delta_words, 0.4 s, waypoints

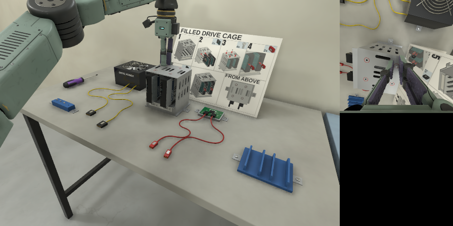R -11 203 734, 0 100 0, 30 0 95, 12. Base. Camera 368, 2 51 86, 100 -4 0

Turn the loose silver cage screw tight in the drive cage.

R down 3 near 1 ccw 12 open 1 B499500500
